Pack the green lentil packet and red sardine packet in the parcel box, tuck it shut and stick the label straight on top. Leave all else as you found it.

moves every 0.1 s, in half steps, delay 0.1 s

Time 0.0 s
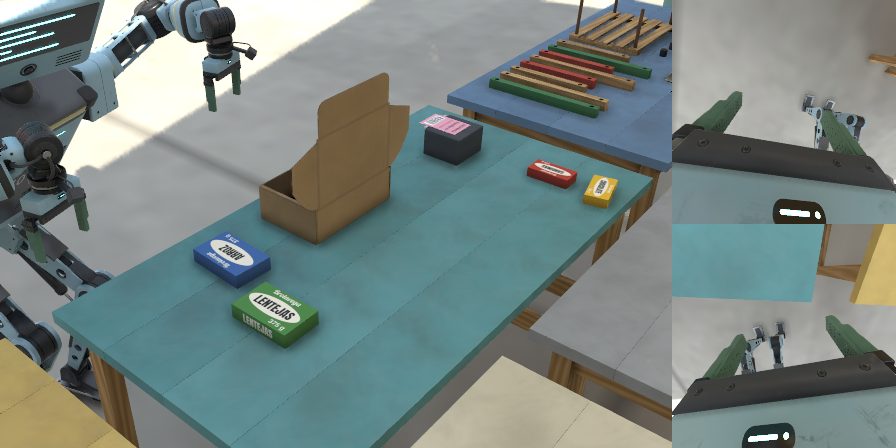C533 R367716564501600500457500410110e301675529 L425713733501600500457501410110e373674788

hold
B501501500
B505505499
B510509498
B516514497
B521518496
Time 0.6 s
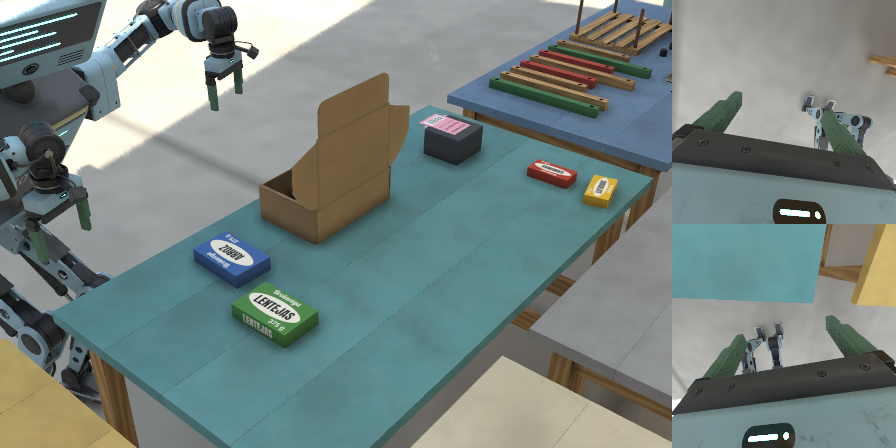C533 R369715565501600500457500410110e303675529 L428713734501600500457501410110e376674789

B525522495
B528526495
B532529495
B535532494
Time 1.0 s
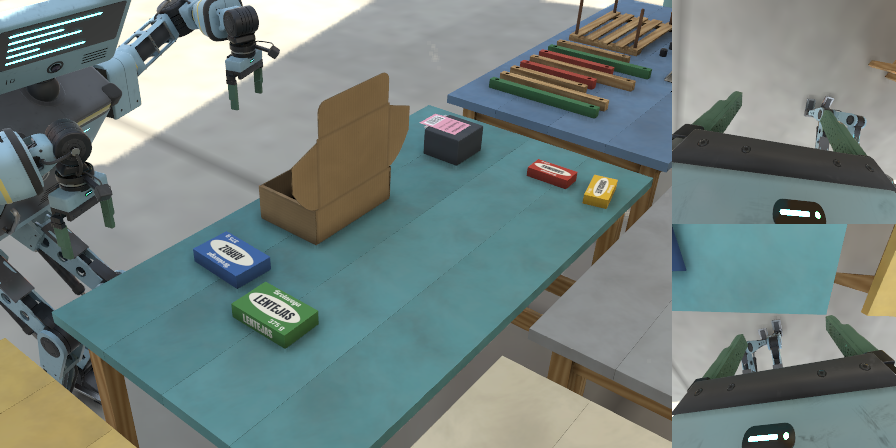C533 R382716568501600500456500410110e314675533 L442713735501600500456501410110e391674792

B538534493
B540535492
B540536492
B541537493
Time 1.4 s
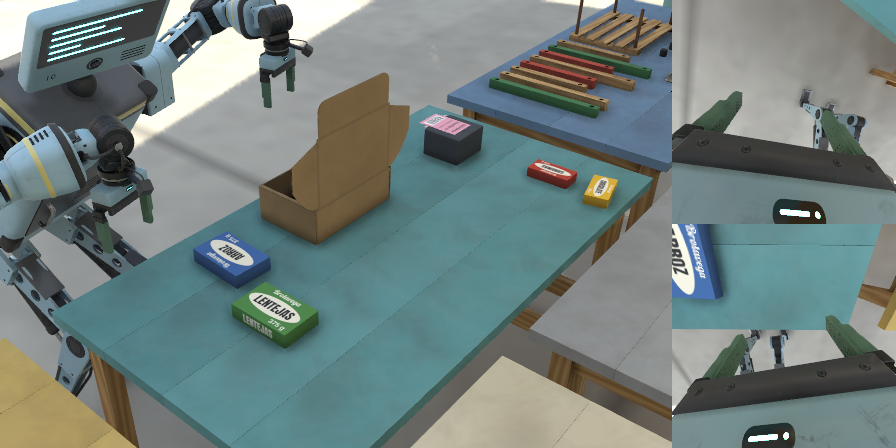C533 R401716572501600500454500411110e332675539 L464713739501600500454501411110e414674796

B541537493
B540536493
B539535493
B537533493
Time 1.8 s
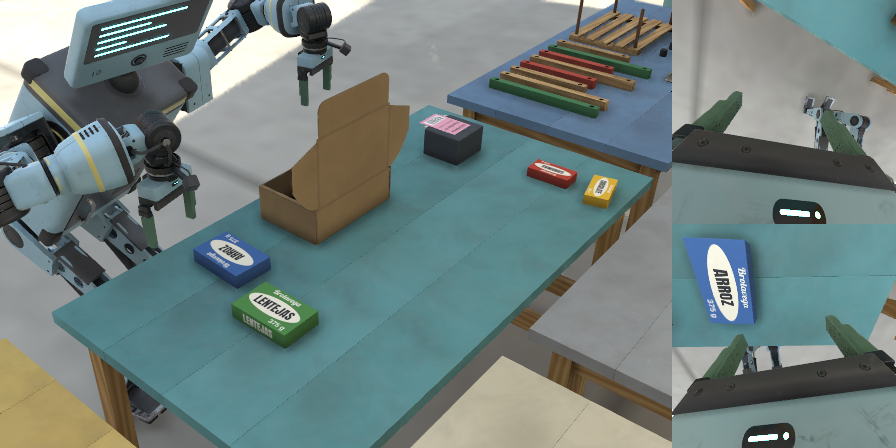C533 R422716576500600500452500412110e353675545 L489714742501600500452501412110e440674800

B534531493
B532528494
B528525495
B523521496
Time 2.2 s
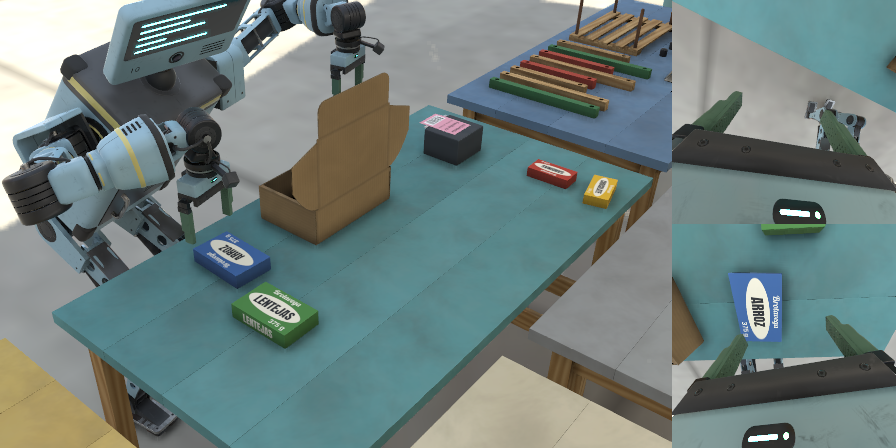C533 R439716580500600500450500413110e370675549 L510713743501600500450500413110e462674802

B518517497
B514513497
B509508498
B505503499
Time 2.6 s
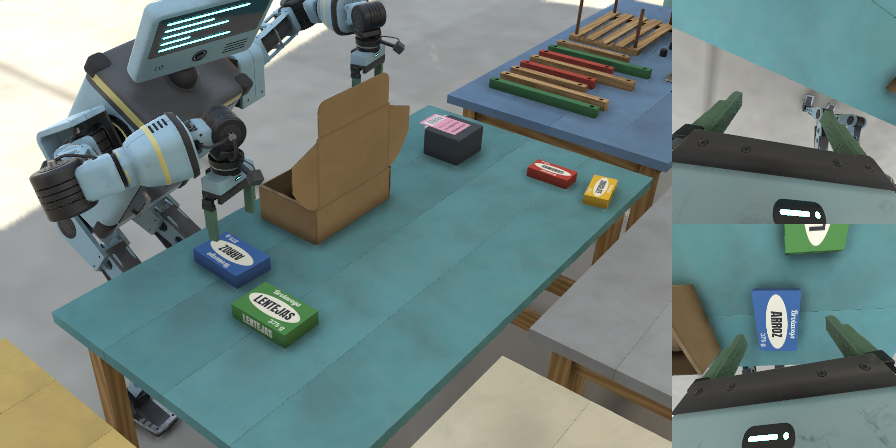C533 R449716581500600500449500414110e379675552 L522714744501600500449500414110e475674804

hold
hold
hold
hold
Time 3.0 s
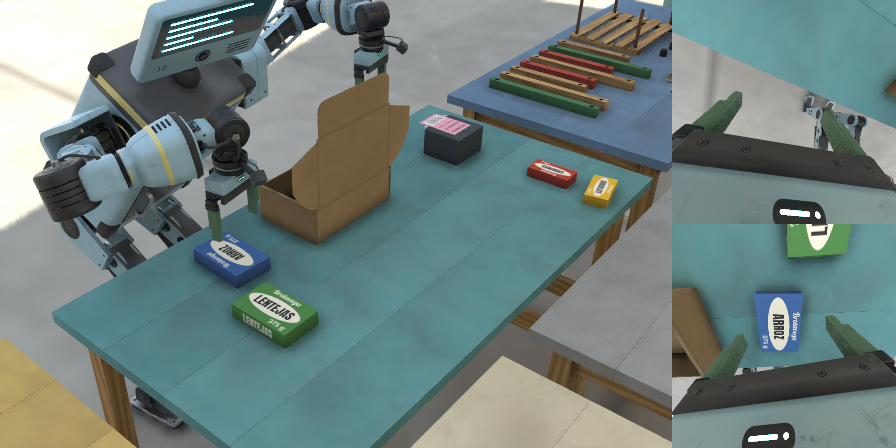C533 R450716581501600500449500414110e381675552 L523713744501600500449501414110e477674804

hold
hold
R509506475500504500500
R521514447500508500500
